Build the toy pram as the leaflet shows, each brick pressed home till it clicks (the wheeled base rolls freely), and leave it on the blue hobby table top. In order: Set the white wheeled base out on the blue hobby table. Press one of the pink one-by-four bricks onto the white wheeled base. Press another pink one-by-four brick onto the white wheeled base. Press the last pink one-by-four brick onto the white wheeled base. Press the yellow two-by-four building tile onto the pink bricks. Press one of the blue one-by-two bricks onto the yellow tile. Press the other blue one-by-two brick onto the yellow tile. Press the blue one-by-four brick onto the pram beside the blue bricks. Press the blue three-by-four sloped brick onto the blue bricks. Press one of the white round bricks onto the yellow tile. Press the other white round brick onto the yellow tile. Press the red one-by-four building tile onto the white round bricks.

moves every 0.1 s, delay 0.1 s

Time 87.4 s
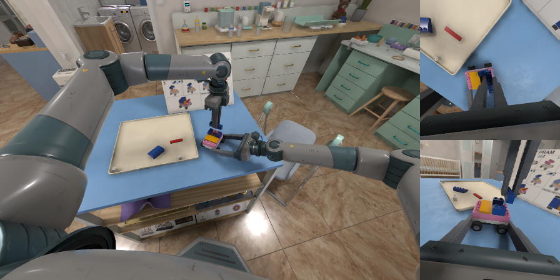C548 R507639370416534542545500589095e630584299 L507621381499600500546501589015e426546355 E512549

hold
hold
L500500499
hold
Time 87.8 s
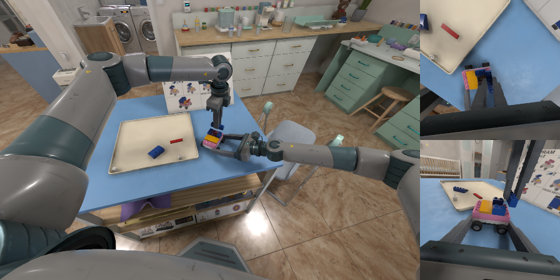C548 R507639370416534542545500589095e630584299 L508622381500600500544500590015e427547355 E512549

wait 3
L499499499
hold
hold
L499502498
L499505498
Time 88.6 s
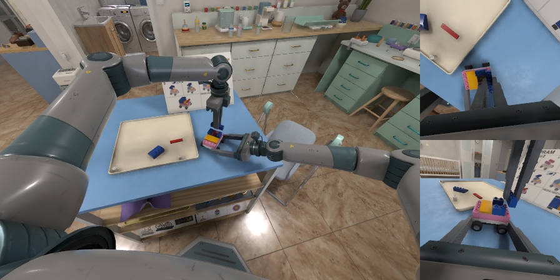C548 R507639370416534542545500589095e630584299 L508622381500600500544500590015e427548355 E512549

L499510498
L499512499
L499511499
L499508498
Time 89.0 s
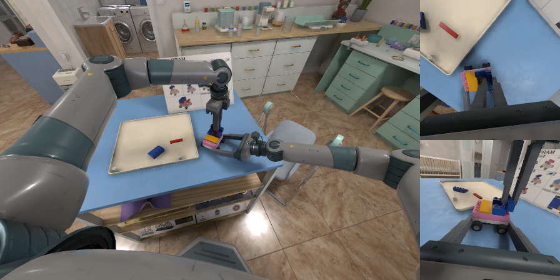C548 R507639370416534542545500589095e630584299 L508626381500600500544500590015e427549355 E512549

L499505498
L499503498
L499503499
L499503499
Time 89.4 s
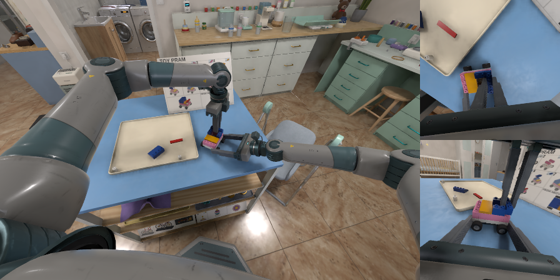C548 R507639370416534542545500589095e630584299 L508628381500600500544500590015e427551355 E512549

L500505499
L499507499
L499510499
L499512499
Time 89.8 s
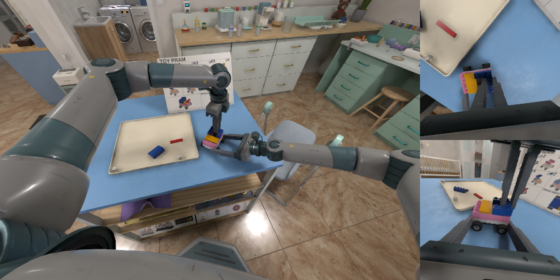C548 R507639370416534542545500589095e630584299 L508629381500600500545500589015e427551355 E512549

hold
hold
hold
hold
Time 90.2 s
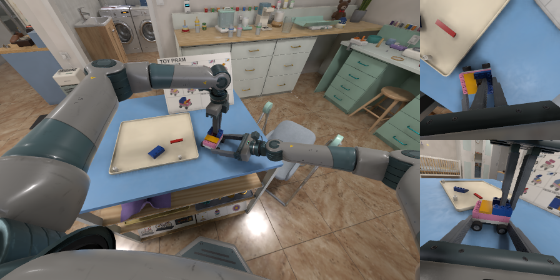C548 R507639370416534542545500589095e630584299 L508629381500600500544500590015e427552355 E512549

hold
hold
L499505499
L499501499
L499500499
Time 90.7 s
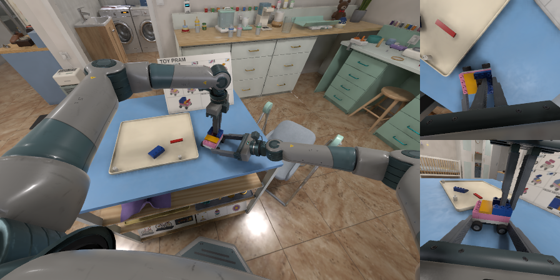C548 R507639370416534542545500589095e630584299 L508629381500600500544500590015e427552355 E512549

L499500499500501500515
hold
hold
L500498499
